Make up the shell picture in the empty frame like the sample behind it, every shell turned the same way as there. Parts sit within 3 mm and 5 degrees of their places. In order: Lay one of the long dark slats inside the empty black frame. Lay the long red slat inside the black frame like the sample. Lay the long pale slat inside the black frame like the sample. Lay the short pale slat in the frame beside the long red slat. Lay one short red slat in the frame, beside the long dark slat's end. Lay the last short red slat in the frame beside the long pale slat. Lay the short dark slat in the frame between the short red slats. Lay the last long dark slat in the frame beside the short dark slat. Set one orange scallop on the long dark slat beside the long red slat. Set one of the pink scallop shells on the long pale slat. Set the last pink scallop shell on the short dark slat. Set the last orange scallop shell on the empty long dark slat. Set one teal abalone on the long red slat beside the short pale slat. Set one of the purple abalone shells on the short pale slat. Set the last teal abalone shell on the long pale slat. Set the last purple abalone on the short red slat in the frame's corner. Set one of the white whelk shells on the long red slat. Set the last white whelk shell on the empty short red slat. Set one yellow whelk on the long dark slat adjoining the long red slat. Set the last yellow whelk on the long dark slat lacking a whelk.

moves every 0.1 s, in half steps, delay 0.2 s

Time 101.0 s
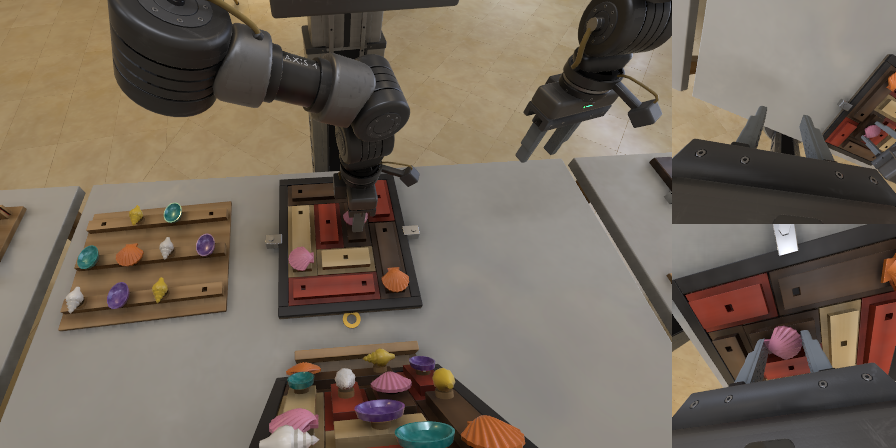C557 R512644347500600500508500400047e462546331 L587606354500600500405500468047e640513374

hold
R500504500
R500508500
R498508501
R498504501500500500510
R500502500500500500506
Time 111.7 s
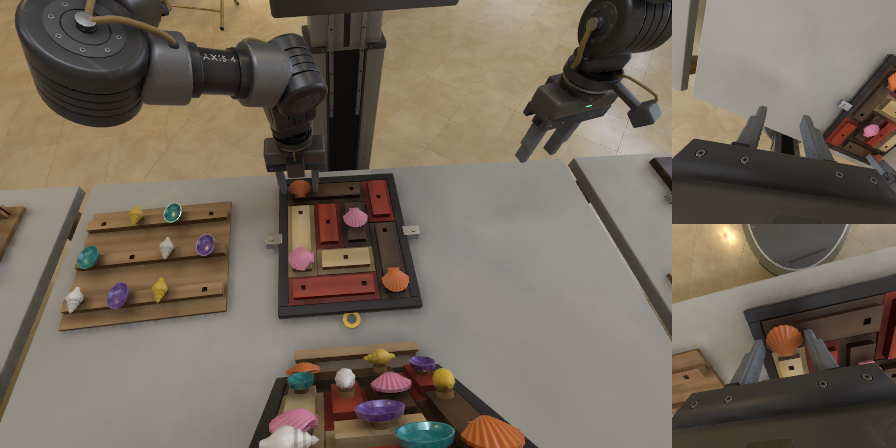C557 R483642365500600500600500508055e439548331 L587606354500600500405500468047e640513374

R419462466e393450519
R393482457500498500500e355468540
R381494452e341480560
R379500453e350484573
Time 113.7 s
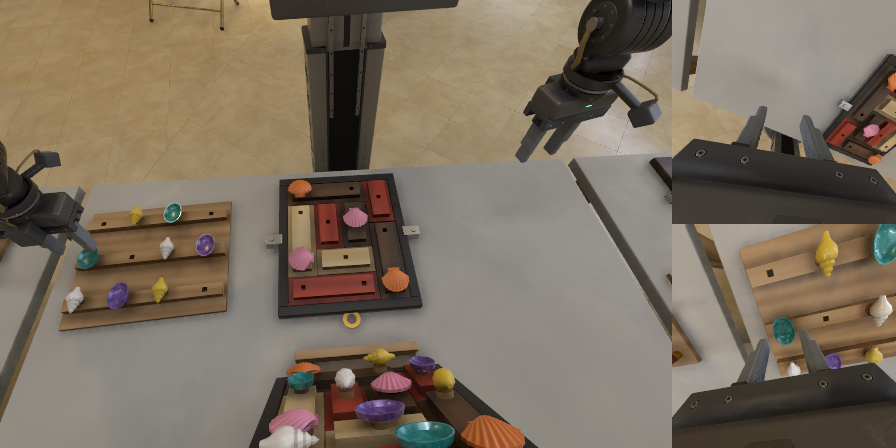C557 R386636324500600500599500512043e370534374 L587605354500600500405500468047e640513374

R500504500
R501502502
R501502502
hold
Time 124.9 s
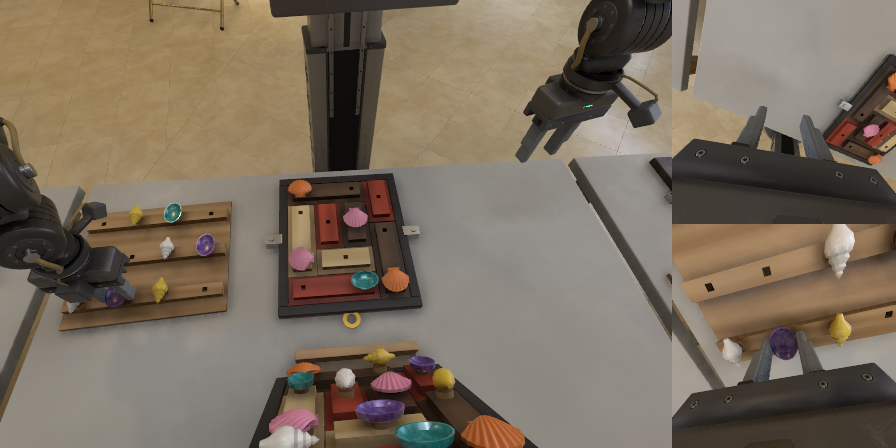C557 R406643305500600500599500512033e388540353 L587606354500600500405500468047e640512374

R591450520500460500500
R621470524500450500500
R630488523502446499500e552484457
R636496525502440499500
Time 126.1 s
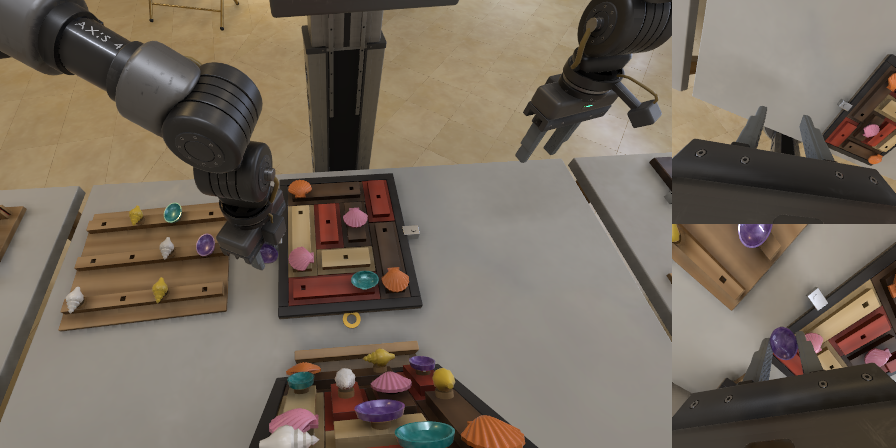C557 R475631319500600500533501594033e421532334 L587606354500600500405500468047e639513374

R624512524500454500500
R595524518499468498500
R560534512499484498500
R526532506
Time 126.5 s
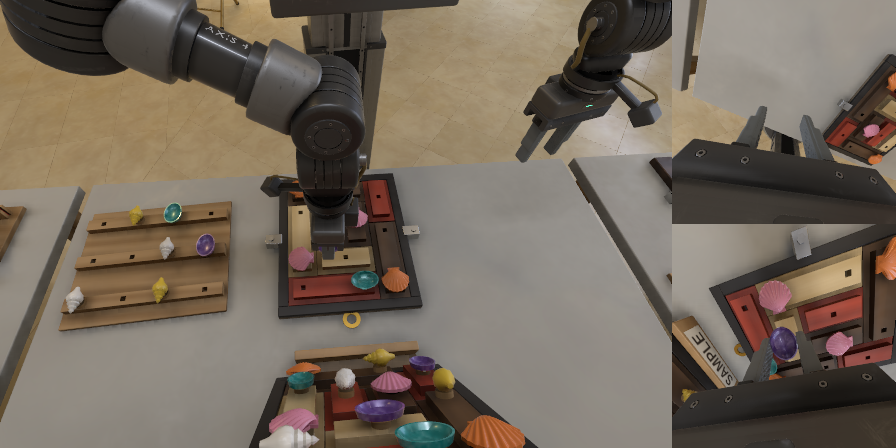C557 R504634325499600500495500600033e451534329 L588606354500600500405500468047e639513374

R507522501
R497514499500500500500
R498508501
R500504500
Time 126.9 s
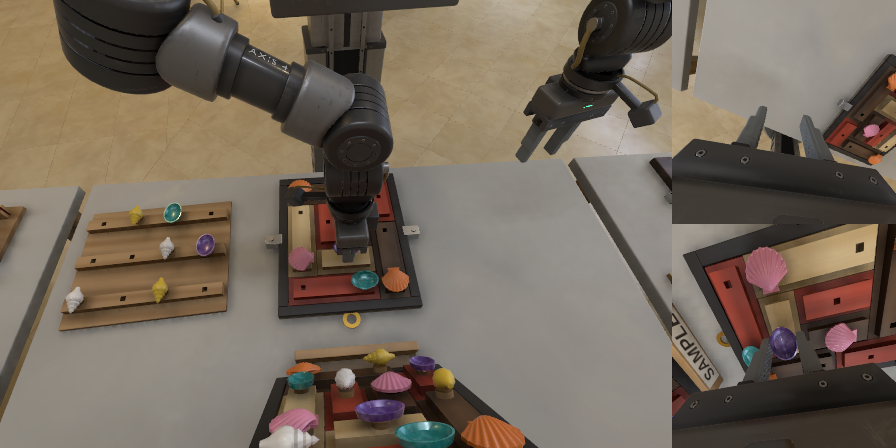C557 R507639326500600500493500600033e455538329 L587605354500600500405500468047e640513374

hold
hold
hold
hold
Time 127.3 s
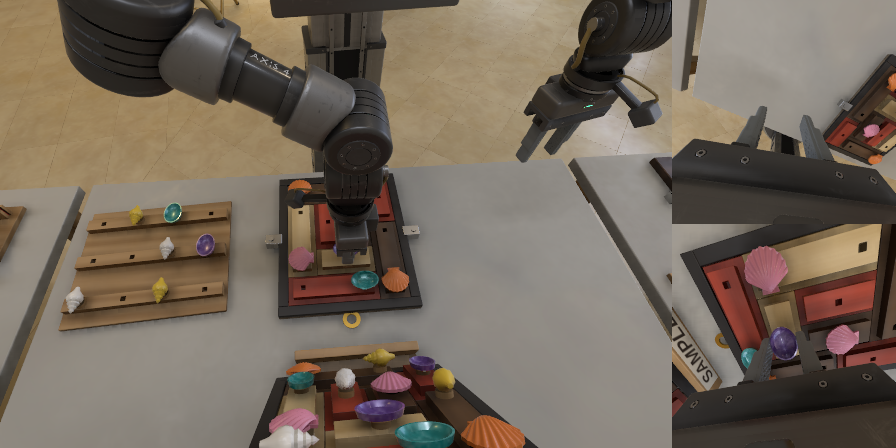C557 R507640326500600500493500600033e455539329 L588606354500600500405500468047e640513374

R500500500
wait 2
R501504502
R501508502
R500510500
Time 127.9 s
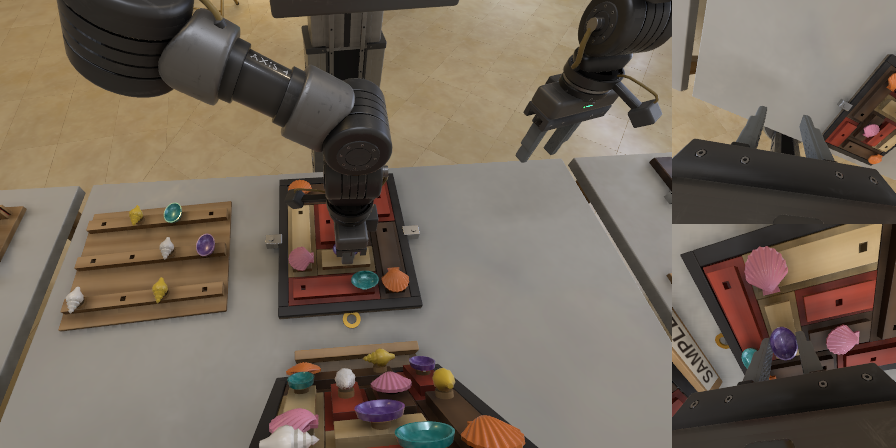C557 R507640326500600500493500600033e455539329 L587606354500600500405500468047e640513374

R500510500
R500510500
R500510500
hold
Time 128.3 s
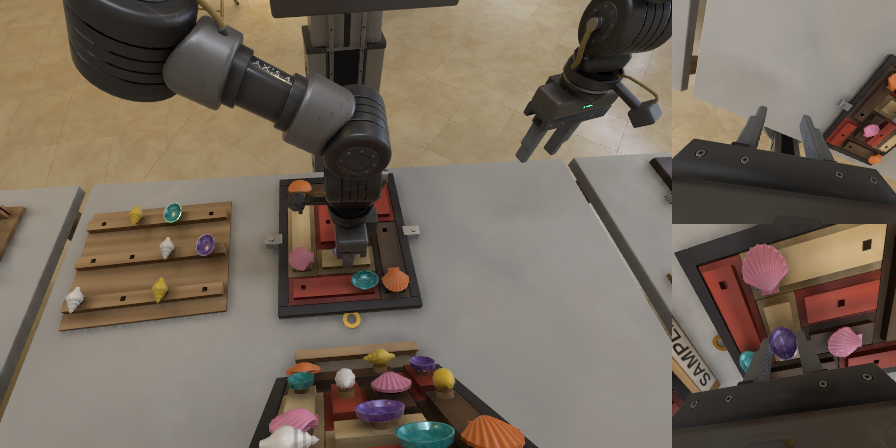C557 R507642326500600500493500600033e455540329 L587606354500600500405500468047e640513374

hold
hold
R500504500
R500508500
R498508501
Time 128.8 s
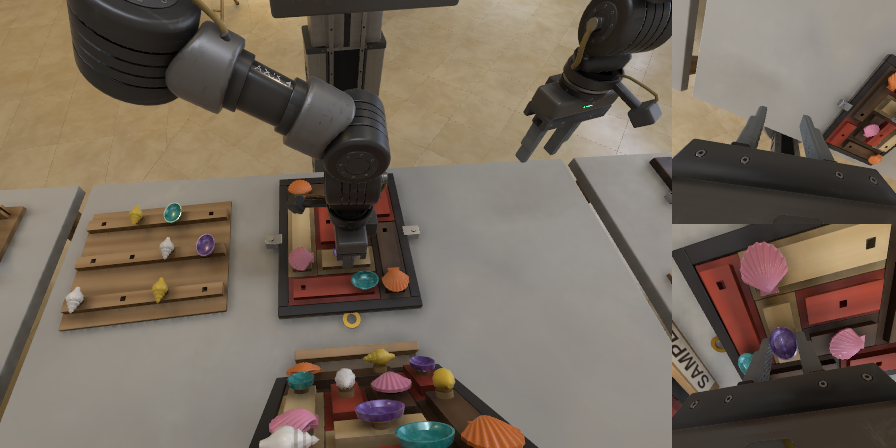C557 R507643326500600500493500600033e456541330 L587606354500600500405500468047e640513374

R498504501500498500510
R498502501500500500506
R500502500500500500500
hold
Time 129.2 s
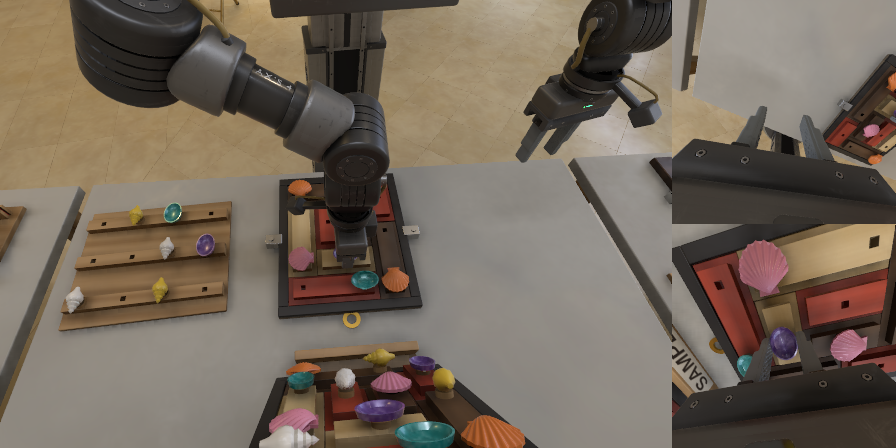C557 R507644326500600500492500600040e456542330 L587605354500600500405500468047e640513374

R500496500
R498484501
R495466503500502500500
R474454508500512500500
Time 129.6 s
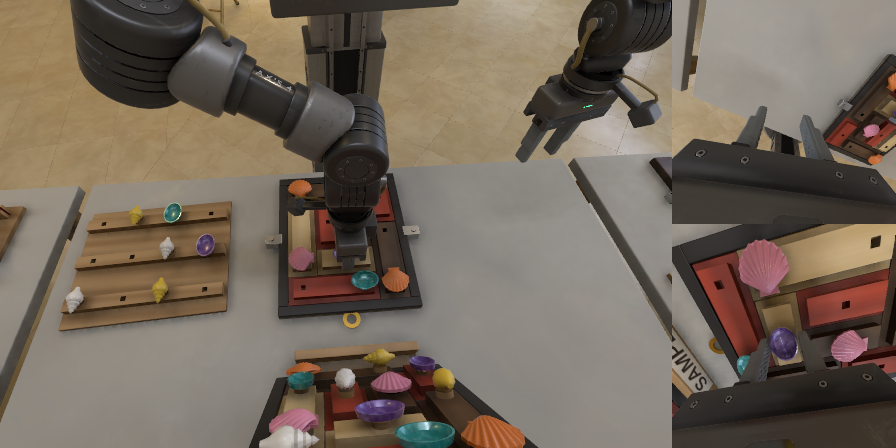C557 R507644325500600500492500600039e455541330 L587606354500600500405500468047e640513374

R446450514500524500504e442460498 Le500498500
R413466524500540500500
R390484532500552500500
R379496534500560500500
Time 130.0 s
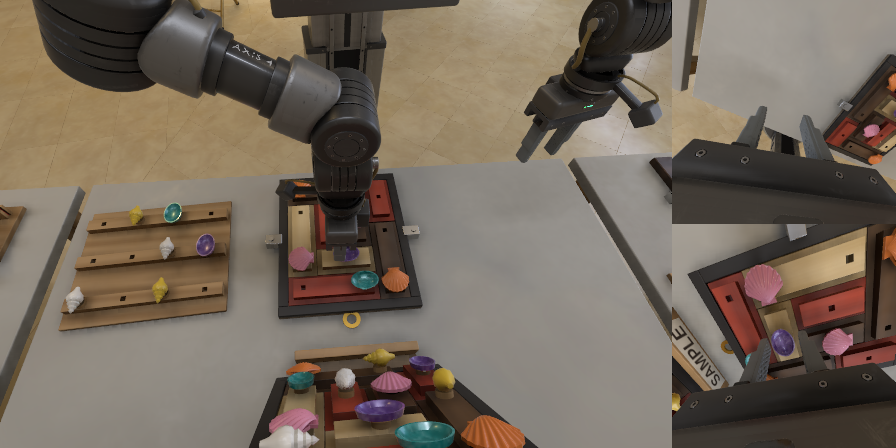C557 R500635327500600500504500600043e444535329 L588606354500600500405500468047e639512374

R377498535500564500500
R380500536502568499500
R380500536502570499500e381498546 Le500498500
R379500534501568502500
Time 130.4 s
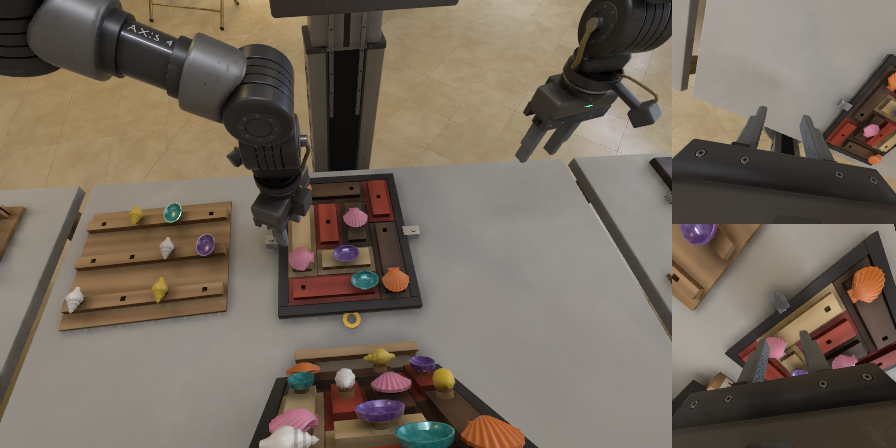C557 R474634334500600499547500588043e417536335 L587606354500600500405500468047e639512374

R379500534501568502500
R380502536500566500500
R380502536500564500500
R383500534500558500500
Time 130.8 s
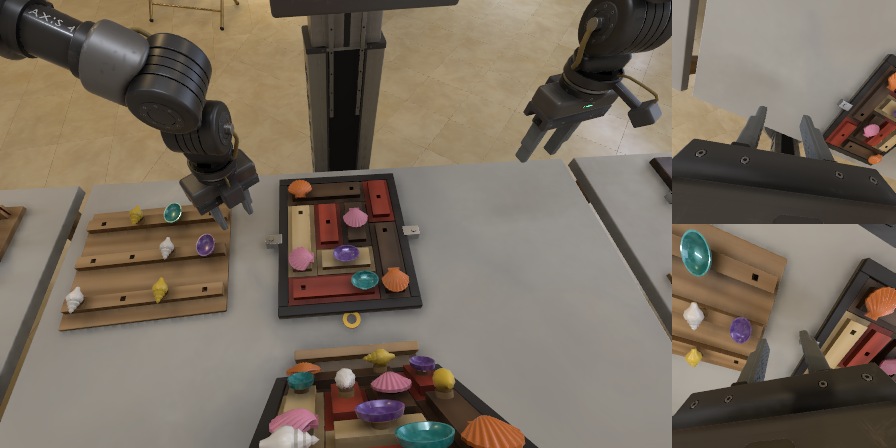C557 R449634341500600500584500555043e392536349 L587606354500600500405500468047e639512374

R389502531501550502500e409496595
R411506525501534502500e438496577
R435510518500520500500
R466512510500510500500
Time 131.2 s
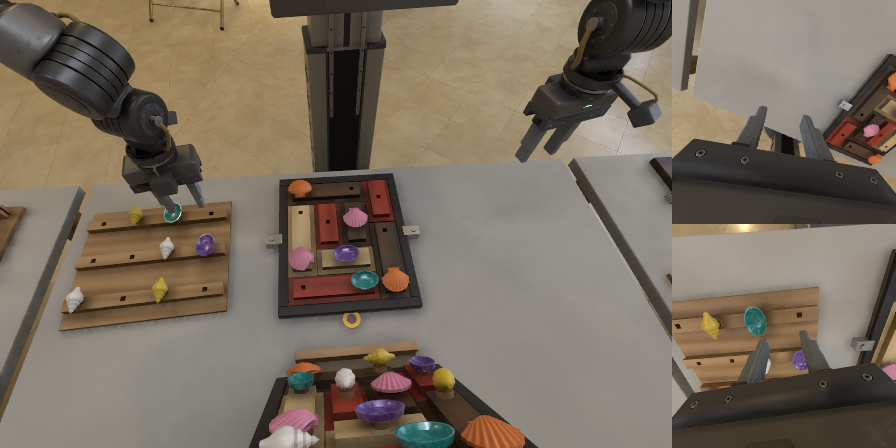C557 R425634348500600500598500518043e374535368 L587605354500600500405500468047e639512374

R489514504
R500512500
R502510499
R500506500
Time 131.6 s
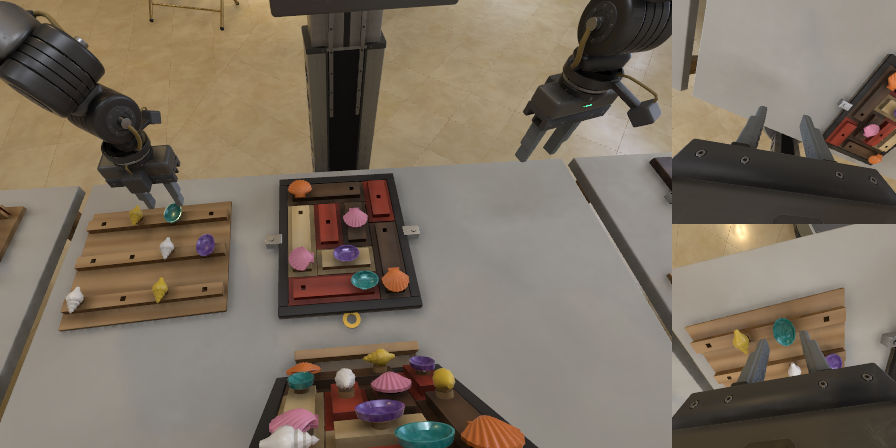C557 R419637350500600500599500512043e371537372 L587605354500600500405500468047e639512374

R500504500
hold
hold
hold
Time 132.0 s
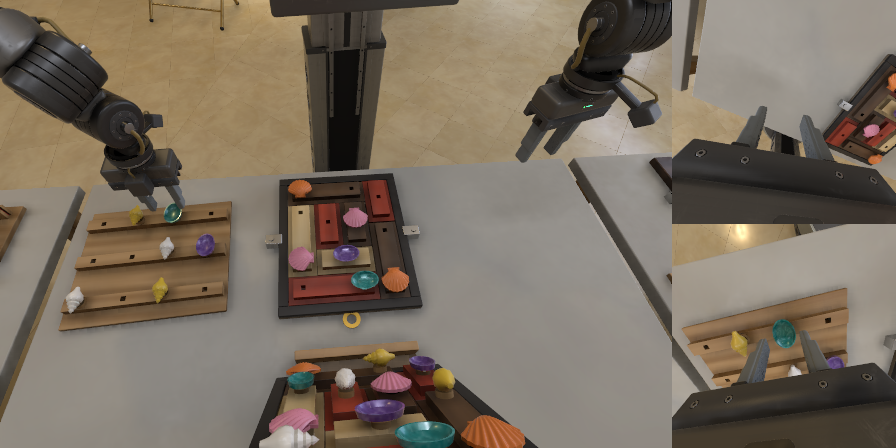C557 R419638350500600500599500512043e371537371 L587605354500600500405500468047e639512374

R500516500
R501532502
R499534503
R500528500
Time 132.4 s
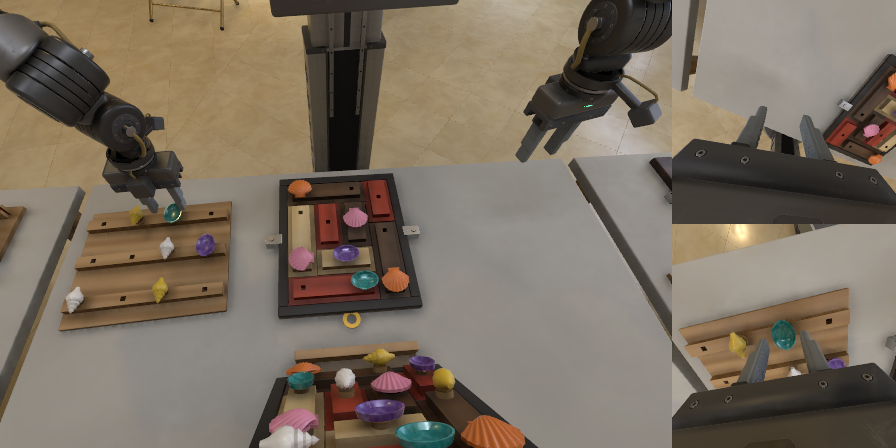C557 R419641350500600500599500512043e372539371 L587605354500600500405500468047e639512374

R500516500
R502508499500498500487
R500502500
hold
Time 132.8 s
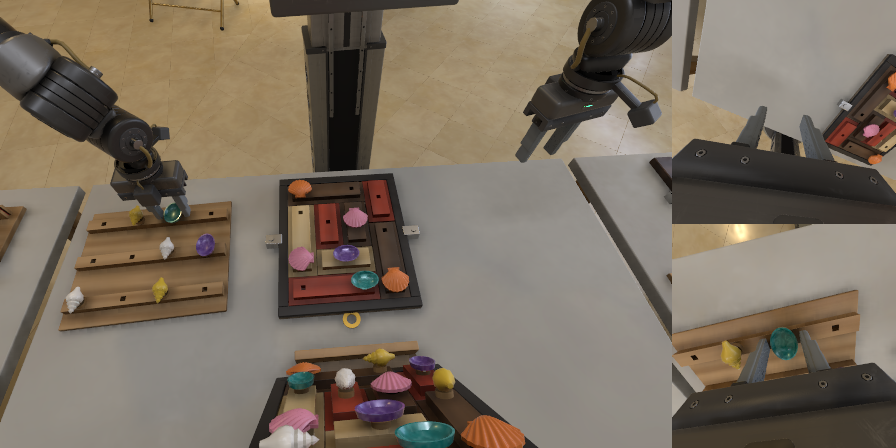C557 R419645350500600500599500512043e373541370 L587605354500600500405500468047e639512374

hold
R500498500
R500492500
R500484500
R501464502
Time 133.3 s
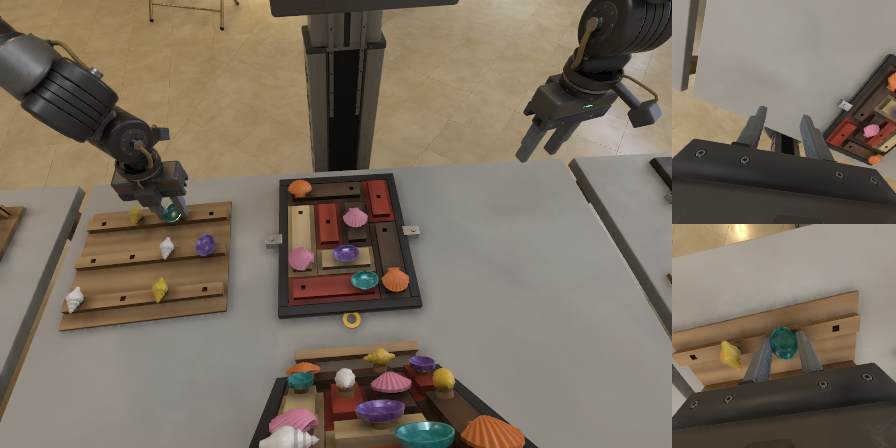C557 R419645350500600500599500513033e373541370 L587606354500600500405500468047e639512374

R510448501
R540442502500502500500
R576448501e545472438
R607464499501502502500
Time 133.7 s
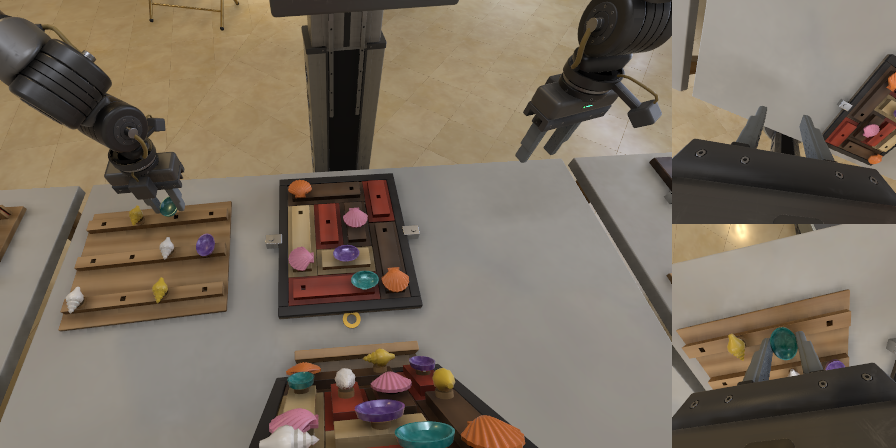C557 R420637350500600500599500512033e372537370 L587605354500600500405500468047e639512374

R620484501501502502500
R624496504
R624500504502504499500
R624500504e629502416
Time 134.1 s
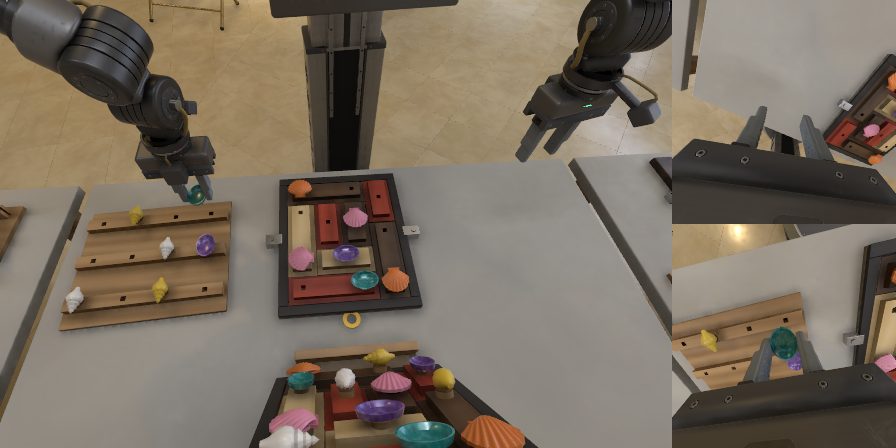C557 R439631350499600500599501511033e386534354 L587606354500600500405500468047e639512374

R624502504499504498500e634502429
R621506503e631506442
R610514504500502500500
R582524502
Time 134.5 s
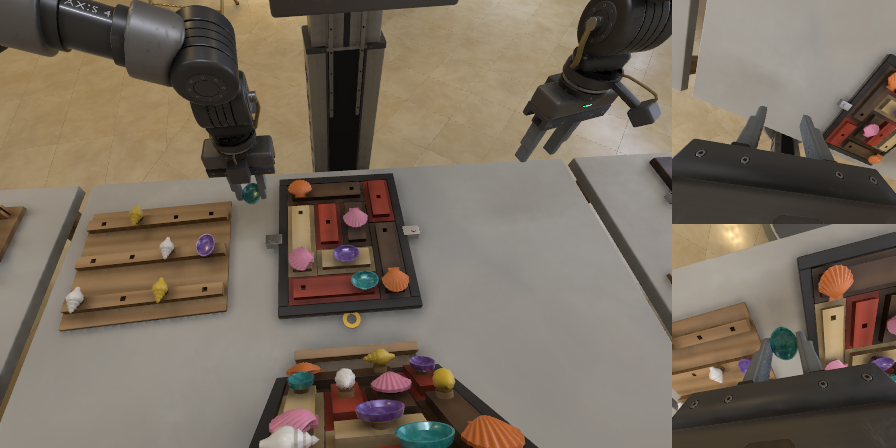C557 R465631351500600500600500509033e413535337 L587605354500600500405500468047e639512374

R551532501
R523530501
R505522502
R499514498
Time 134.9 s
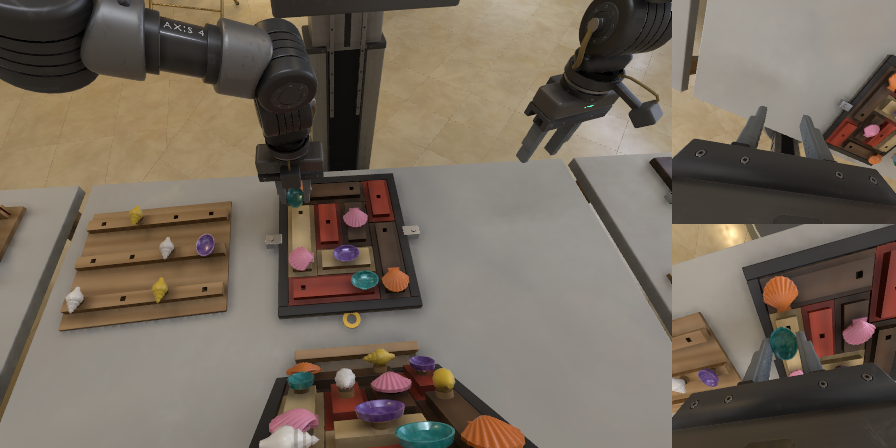C557 R484637352499600500600501508033e434541331 L588606354500600500405500468047e639512374

R499510498
R500504500
hold
R500500500
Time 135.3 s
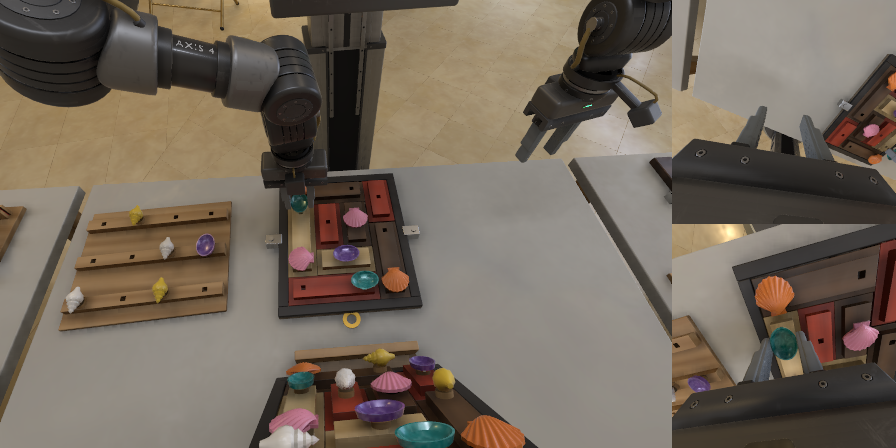C557 R484639352500600500600500508033e434543331 L587606354500600500405500468047e639512374

hold
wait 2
R498504501
R498506501
R498508501
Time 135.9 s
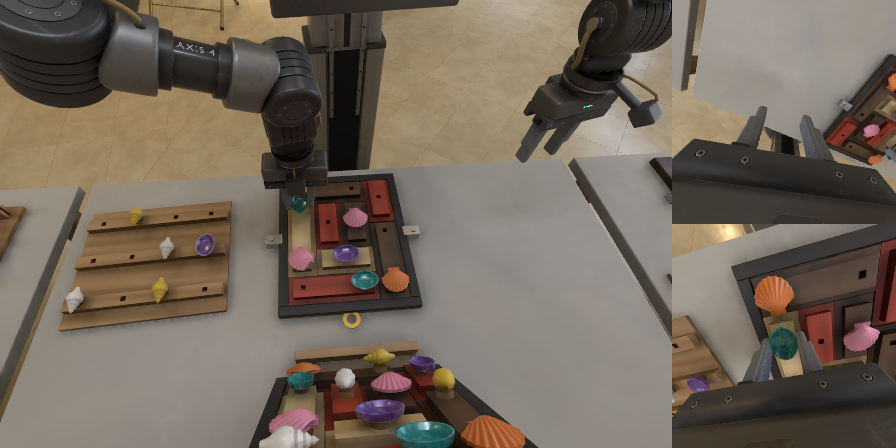C557 R484640352500600500600500508033e434544331 L587606354500600500405500468047e639512374

R500510500
R500512500
R500510500
R500506500
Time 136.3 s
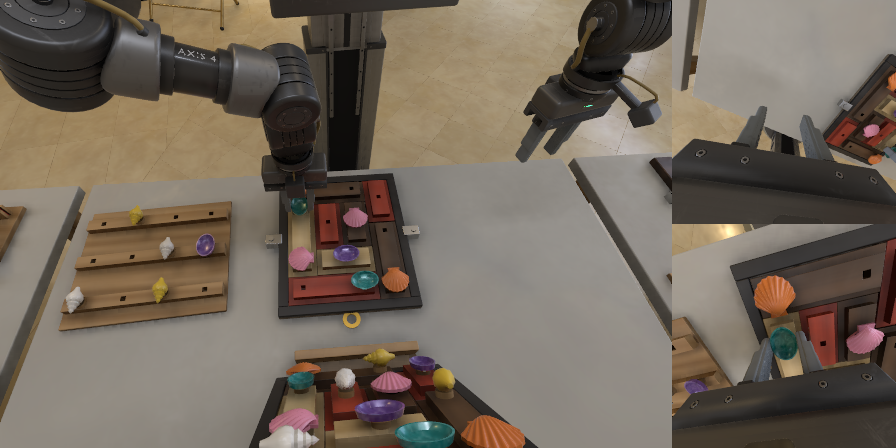C557 R484642352500600500600500508033e434545331 L587606354500600500405500468047e639512374

hold
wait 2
R500504500
R500508500
R500508500
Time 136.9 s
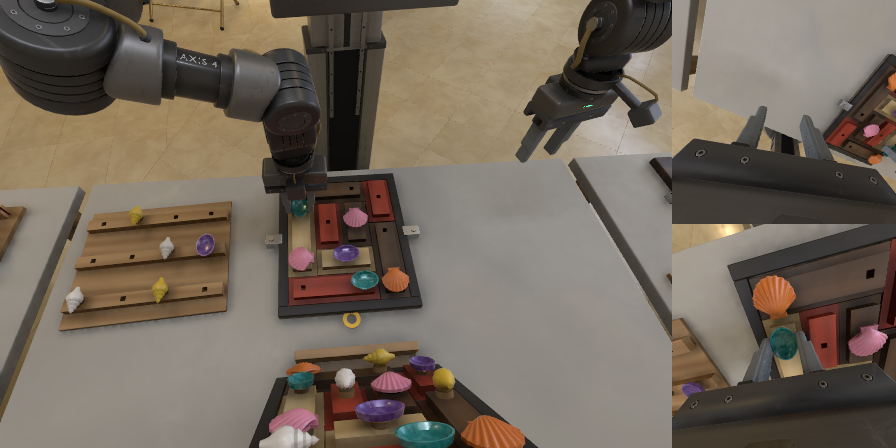C557 R484643352500600500600500508033e434546331 L587605354500600500405500468047e639512374

R500504500500502500510
R499502503500502500506
hold
R500500500
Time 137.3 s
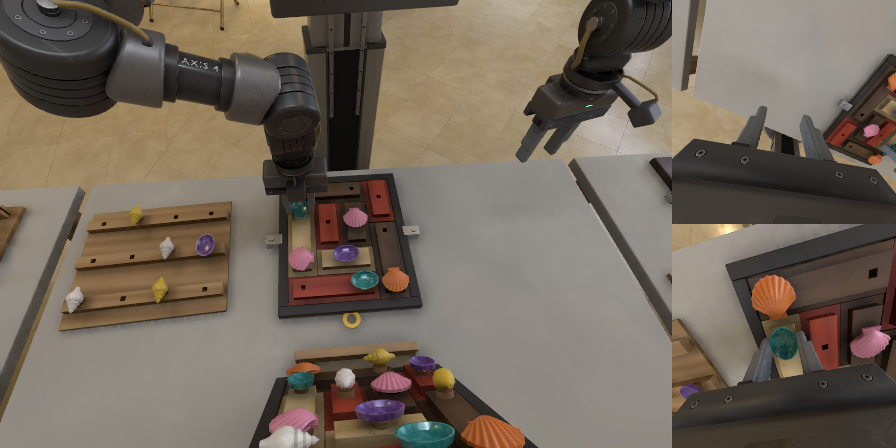C557 R484644352500600500600500507042e434547331 L587605354500600500405500468047e639512374

R500496500
R500484500
R497468499
R478454489
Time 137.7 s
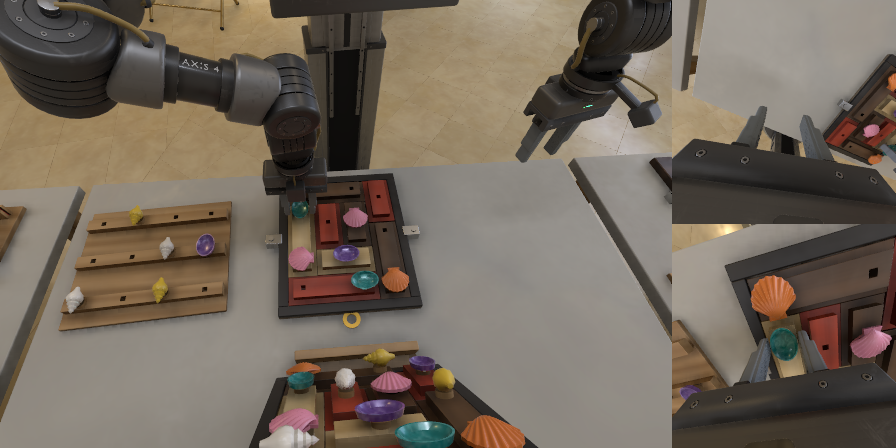C557 R484644352500600500600500507039e434547331 L587606354500600500405500468047e639512374

R454452480500498500503
R423466465500496500500e411456521
R399484456
R389494450500496500500
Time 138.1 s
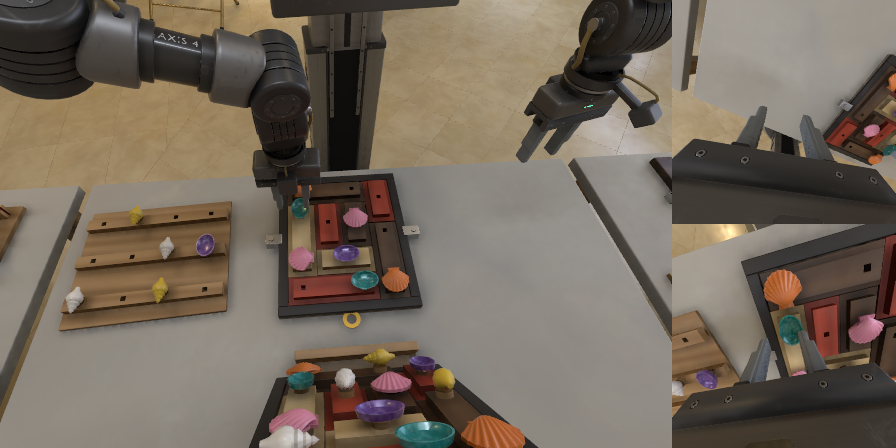C557 R478635349500600500600500508043e423538333 L588606354500600500405500468047e639512374

R389498450500496500500
R393500452500496500500
R401502455
R419506463500498500500e445490538
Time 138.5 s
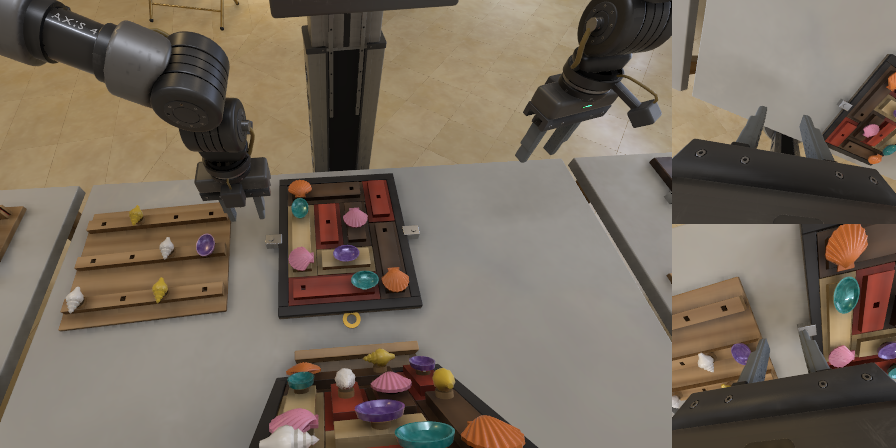C557 R455634338500600500599500511042e399535344 L587605354500600500405500468047e639512374

R441510473e465496527 Le500498500
R471512484
R491514496
R500514500
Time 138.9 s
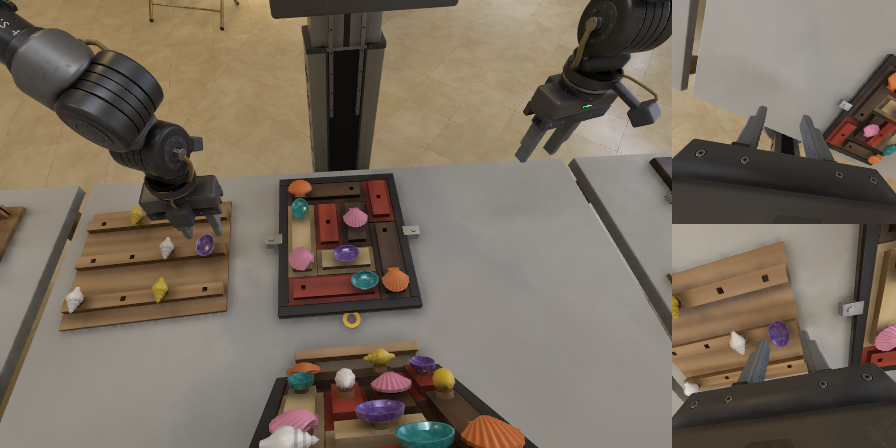C557 R440635331500600500599500512042e391535350 L587605354500600500405500468047e639512374

R501510502
R500506500
hold
hold
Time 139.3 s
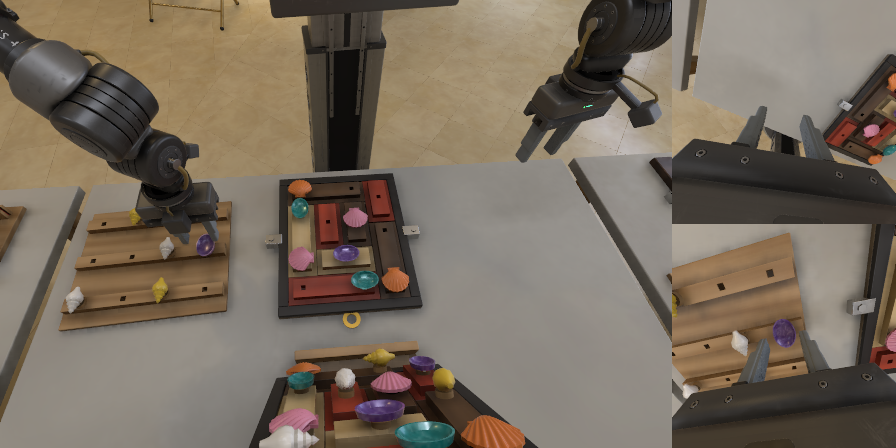C557 R439637331500600500599500512042e391536350 L587606354500600500405500468047e639512374

hold
R502516499
R502532499
R500536500
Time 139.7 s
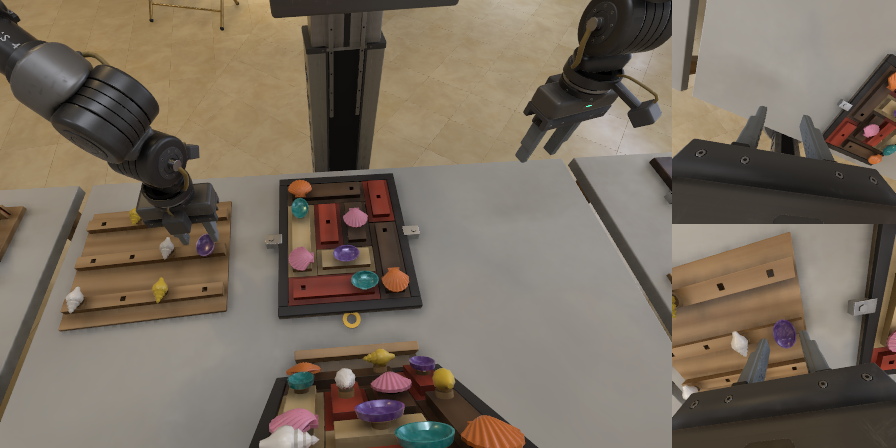C557 R439638331500600500599500512042e391536350 L587605354500600500405500468047e639512374

R498530501
R500518500
R501506502498500501487
hold
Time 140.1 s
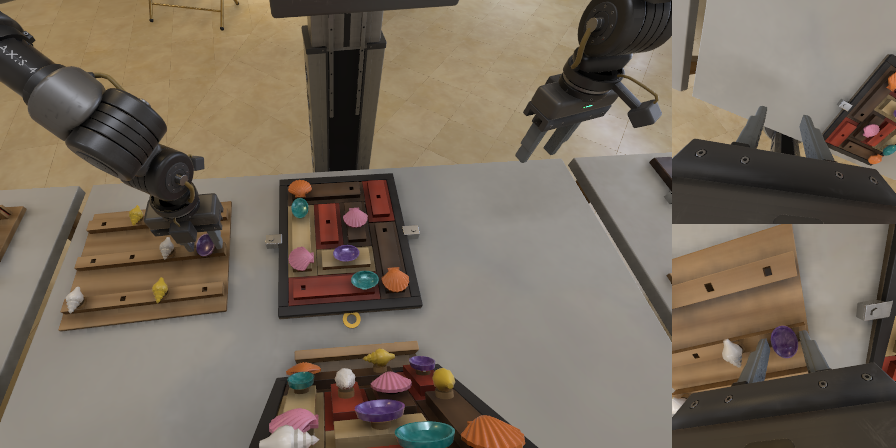C557 R439645331500600500599500512042e392541349 L587606354500600500405500468047e639512374

R501500502
hold
hold
R500494500
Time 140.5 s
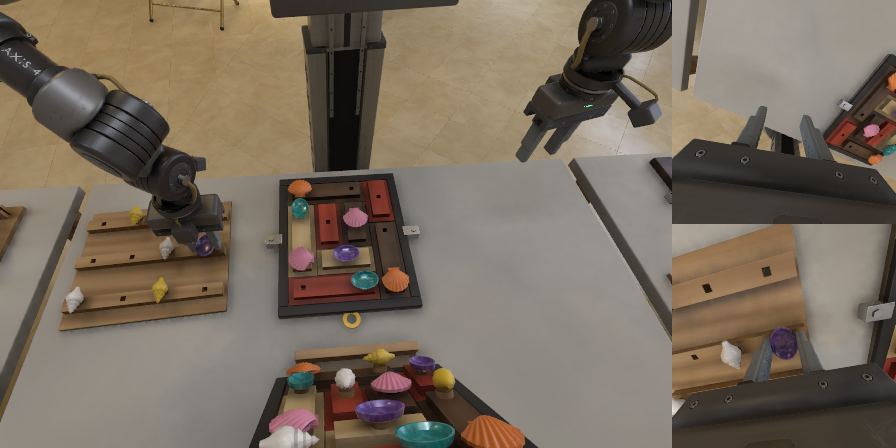C557 R439645331500600500599500512033e393541349 L587605354500600500405500468047e639512374

R500484500
R500464500
R508448502
R540442514e516462484
R574448525
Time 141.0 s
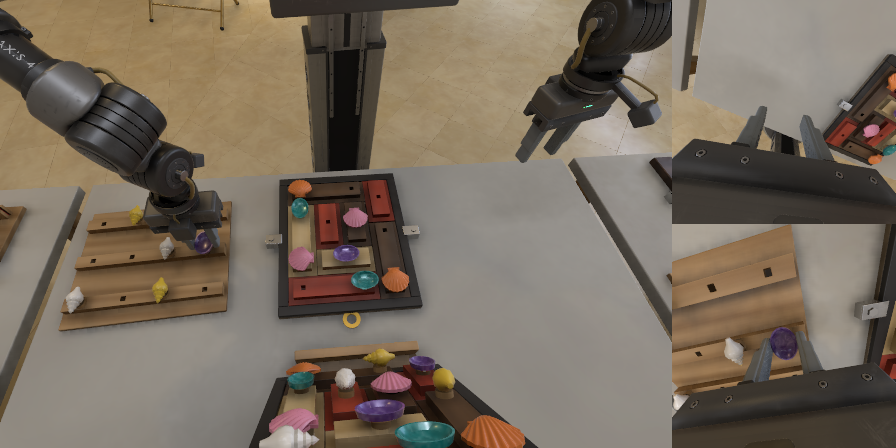C557 R440640331500600499599500512033e391537350 L587606354500600500405500468047e639512374

R600466535
R612484540502502499500
R618496542
R618500542e622504447
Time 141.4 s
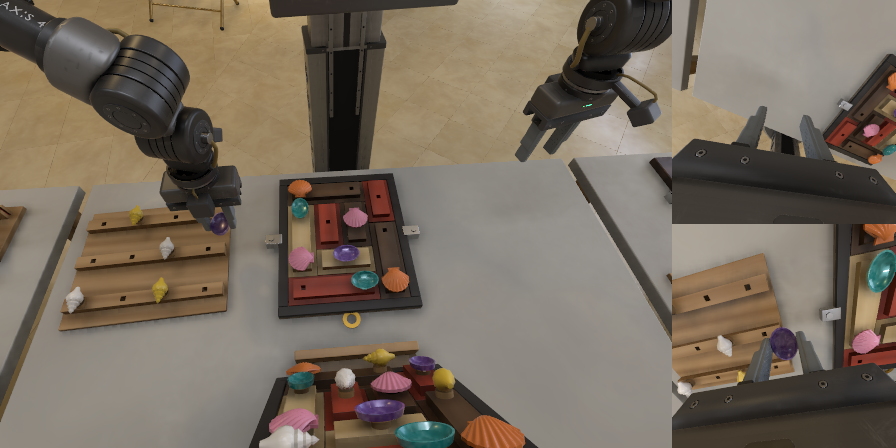C557 R452631336500600499599500512033e400534343 L587605354500600500405500468047e639512374

R619500543500502500500
R618498542
R616500543
R616500543502502499500
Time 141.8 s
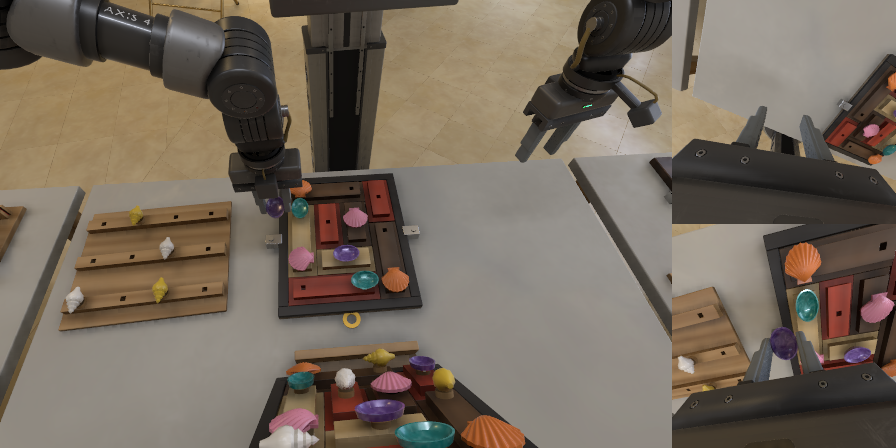C557 R477631344500600500599500511033e425535333 L587605354500600500405500468047e639512374

R617500544e637498494
R618500542e645482505
R614506539500502500500e637488515 Le503508501
R606514537
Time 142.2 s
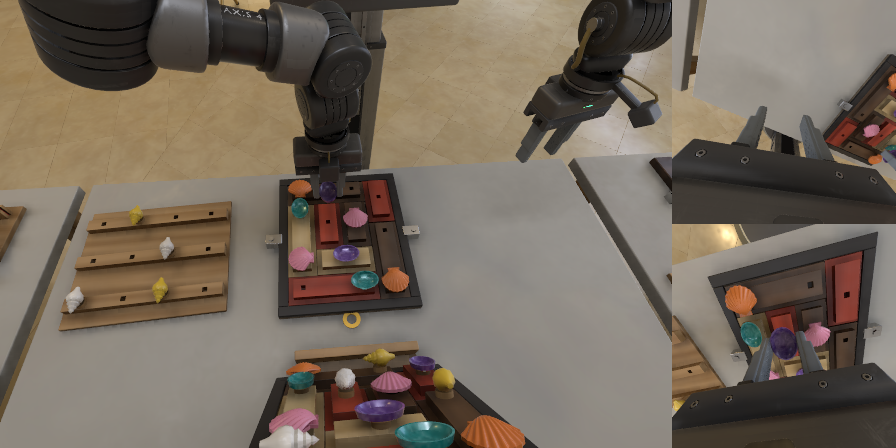C557 R501631354500600500600500509033e452536329 L587606354500600500405500468047e639512374

R578526529
R547532517499500498500
R520530507
R505520502
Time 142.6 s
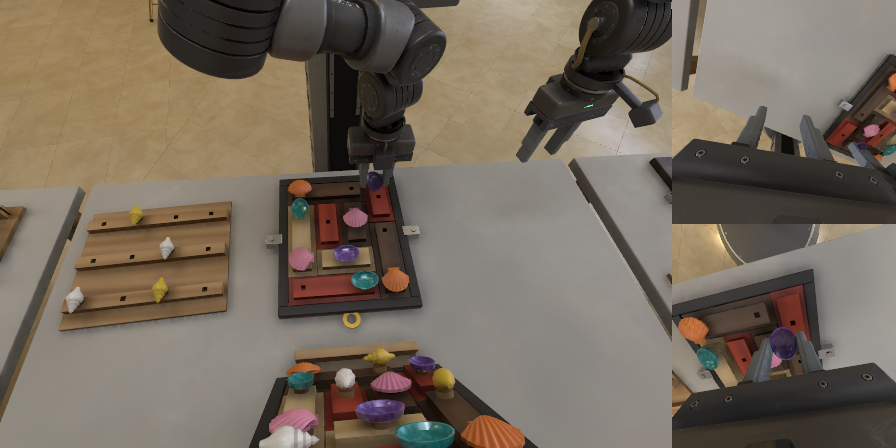C557 R524635362499600501600501508033e479539334 L588606354500600500405500468047e640513374

R500514500
R500510500
hold
hold
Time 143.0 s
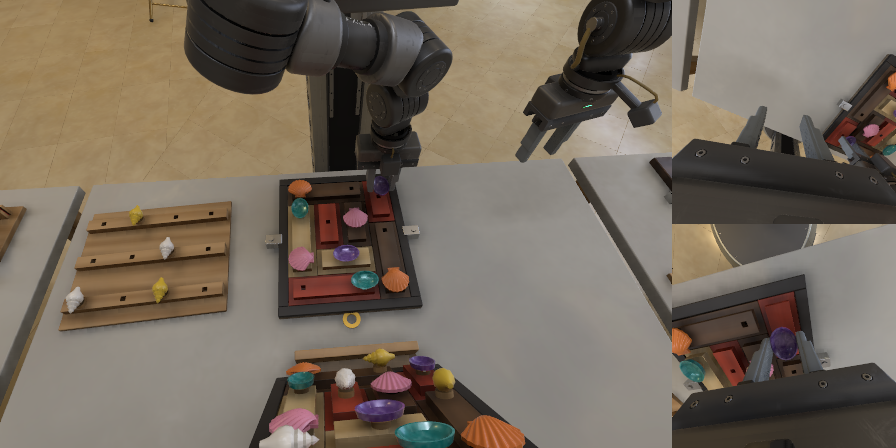C557 R525639362500600500600500508033e480542334 L587605354500600500405500468047e640513374

hold
hold
R500500500
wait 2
R498504501
R498506501
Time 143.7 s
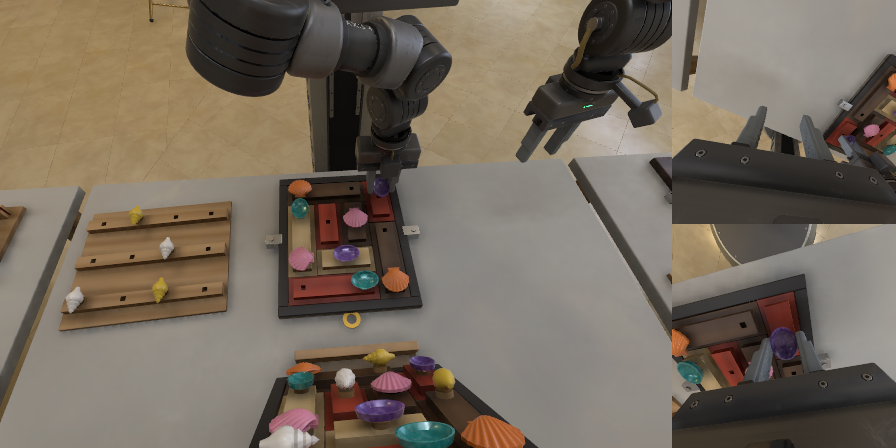C557 R526640362500600500600500508033e480542334 L587606354500600500405500468047e640513374

R498508501500498500500
R500510500
R500512500
R500510500
